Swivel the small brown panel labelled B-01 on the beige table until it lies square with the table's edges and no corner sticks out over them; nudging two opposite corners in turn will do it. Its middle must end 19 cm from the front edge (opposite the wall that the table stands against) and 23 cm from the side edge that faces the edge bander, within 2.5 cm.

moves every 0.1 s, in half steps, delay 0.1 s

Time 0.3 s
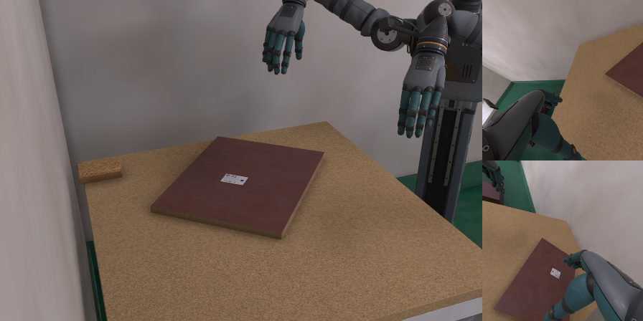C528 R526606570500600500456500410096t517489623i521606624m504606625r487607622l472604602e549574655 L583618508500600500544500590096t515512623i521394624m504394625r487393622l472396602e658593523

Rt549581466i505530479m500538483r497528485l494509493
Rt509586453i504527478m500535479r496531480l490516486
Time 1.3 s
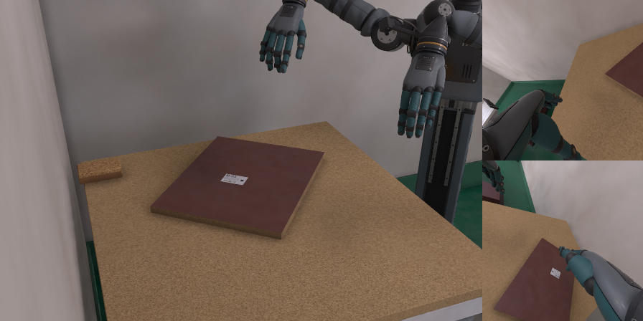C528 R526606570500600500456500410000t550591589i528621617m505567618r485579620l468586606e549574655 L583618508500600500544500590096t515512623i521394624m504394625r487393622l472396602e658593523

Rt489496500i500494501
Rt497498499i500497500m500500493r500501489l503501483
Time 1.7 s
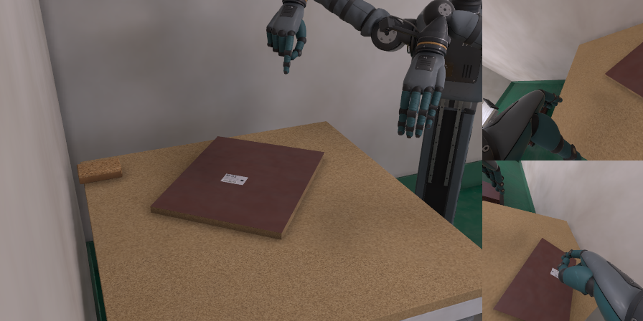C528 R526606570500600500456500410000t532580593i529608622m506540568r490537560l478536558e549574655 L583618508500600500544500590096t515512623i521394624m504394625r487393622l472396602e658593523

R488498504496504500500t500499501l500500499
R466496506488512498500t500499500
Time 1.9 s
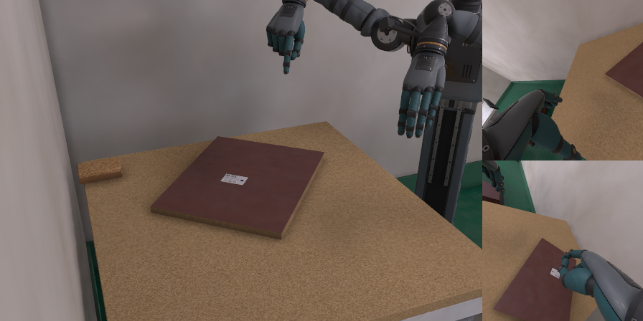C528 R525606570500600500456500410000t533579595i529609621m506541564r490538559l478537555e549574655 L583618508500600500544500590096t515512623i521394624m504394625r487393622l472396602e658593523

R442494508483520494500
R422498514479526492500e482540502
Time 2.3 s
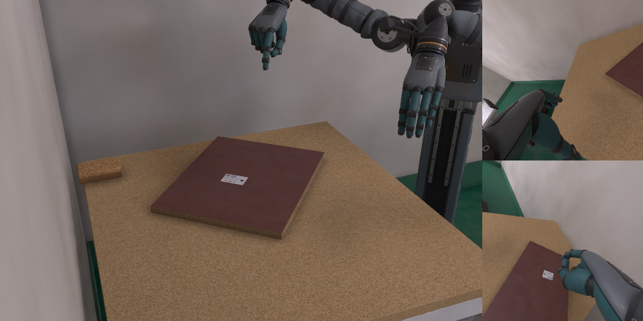C528 R513605571504599488444492418000t533578595i529610621m506541564r490538559l478537555e546580657 L583618508500600500544500590096t515512623i521394624m504394625r487393622l472396602e658593523

R382540524475540487500e473570488
R383562523478542485500e472576479
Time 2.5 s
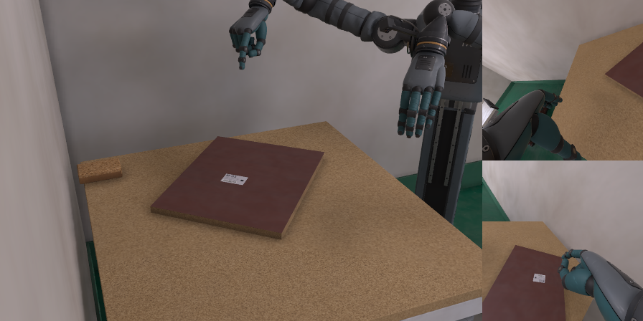C528 R500607573506597477432487428000t533578595i529610621m506541564r490538559l478537555e543587657 L583618508500600500544500590096t515512623i521394624m504394625r487393622l472396602e658593523

R389586517485542484500e471578464
R402602504489538483500e472576449 L504500501
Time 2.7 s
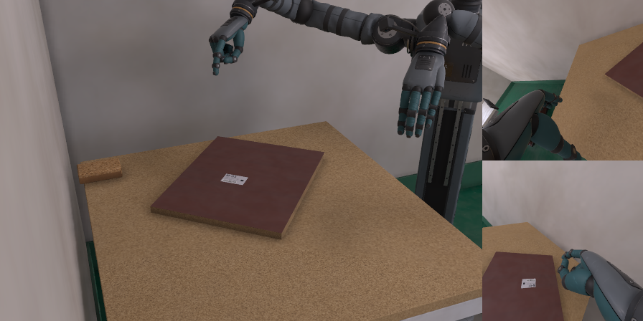C528 R486614575508594467421486441000t533578595i529610621m506541564r490538559l478537555e541596655 L583618508500600500544500590096t515512623i521394624m504394625r487393622l472396602e658593523

R418614491495534483500e474572437
R436612476501530485500e478558426
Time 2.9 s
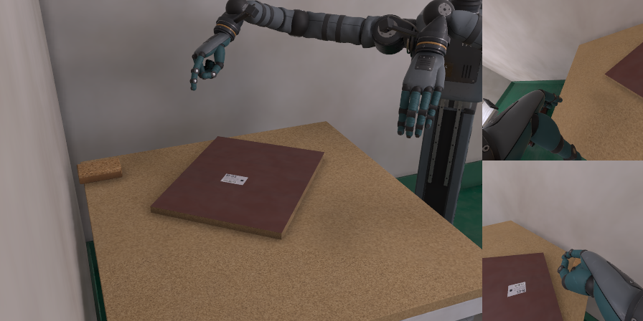C528 R475625575510592462412490453000t533578595i529610621m506541564r490538559l478537555e538604650 L583618508500600500544500590096t515512623i521394624m504394625r487393622l472396602e658593523

R454604462506526489500e485546420
R468592454510520495500e489536415
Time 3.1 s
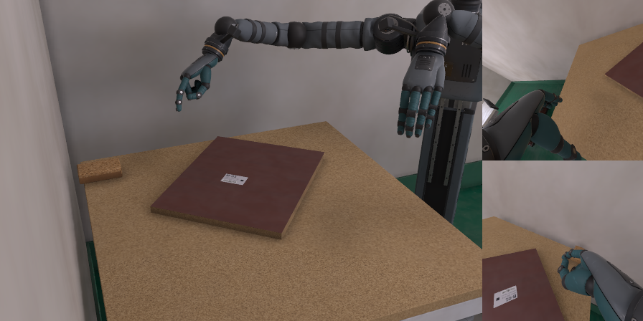C528 R467638572512591461407496464000t533578595i529610621m506541564r490538559l478537555e535610642 L583618508500600500544500590096t515512623i521394624m504394625r487393622l472396602e658593523

R481576453511516498500e493526416
R490558453513512500500e498516418
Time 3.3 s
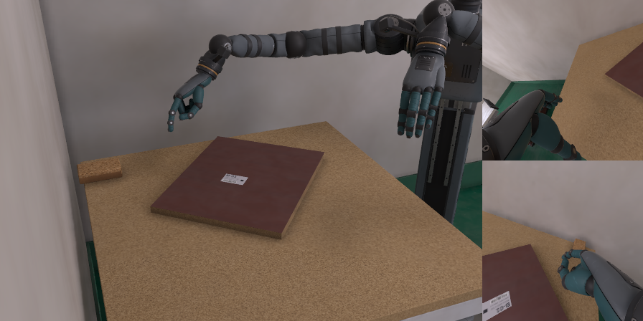C528 R463649567512592463404500471000t533578595i529610621m506541564r490538559l478537555e534614633 L583618508500600500544500590096t515512623i521394624m504394625r487393622l472396602e658593523

R494540457514508503500e503506424
R496524464512506507500
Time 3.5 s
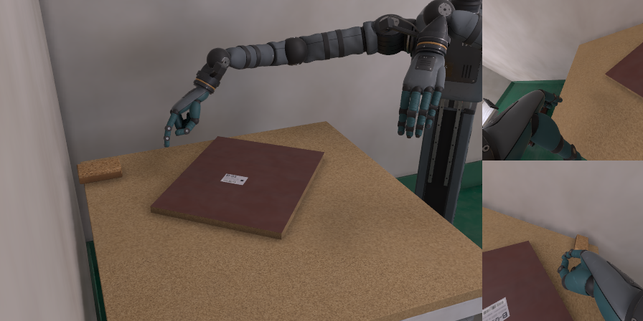C528 R461656562511594467403502475000t533578595i529610621m506541564r490538559l478537555e534616625 L583618508500600500544500590096t515512623i521394624m504394625r487393622l472396602e658593523

R499512474511504506500
R503506482507502505500
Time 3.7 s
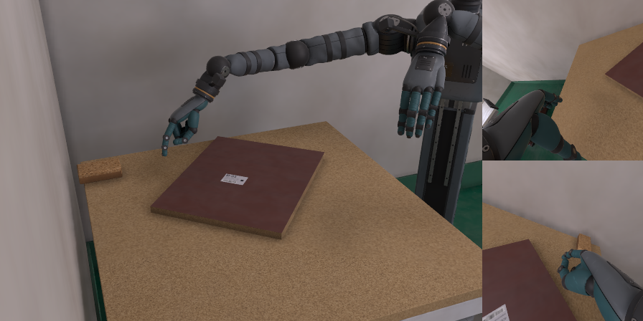C528 R460659558508596472403502478000t533578595i529610621m506541564r490538559l478537555e534616618 L583618508500600500544500590096t515512623i521394624m504394625r487393622l472396602e658593523

R505502491503502503500
hold
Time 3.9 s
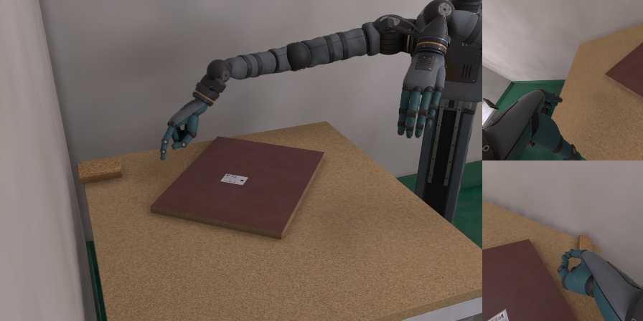C528 R460660555506596474402501478000t533578595i529610621m506541564r490538559l478537555e535616615 L583618508500600500544500590096t515512623i521394624m504394625r487393622l472396602e658593523

hold
hold
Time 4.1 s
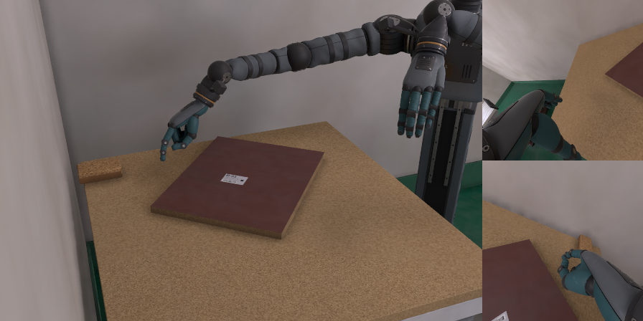C528 R460660555506597475402500479000t533578595i529610621m506541564r490538559l478537555e535616614 L583618508500600500544500590096t515512623i521394624m504394625r487393622l472396602e658593523

hold
hold
R507496503
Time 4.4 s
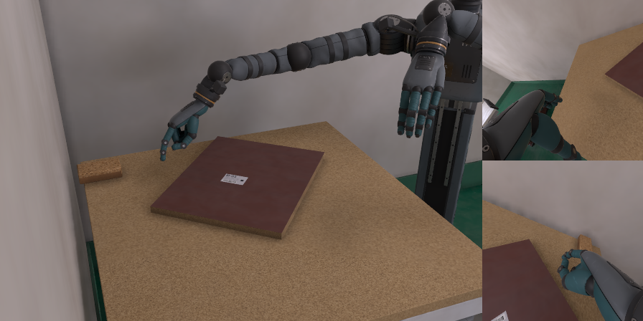C528 R460660555506597475402500479000t533578595i529610621m506541564r490538559l478537555e535616614 L583618508500600500544500590096t515512623i521394624m504394625r487393622l472396602e658593523

R509496503
R509496503
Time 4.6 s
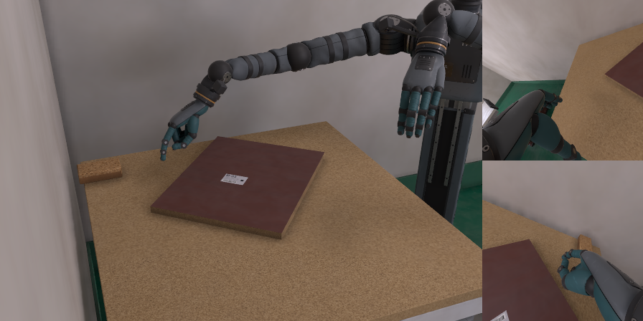C528 R460660555506597475402500479000t533578595i529610621m506541564r490538559l478537555e535616615 L583618508500600500544500590096t515512623i521394624m504394625r487393622l472396602e658593523

hold
hold
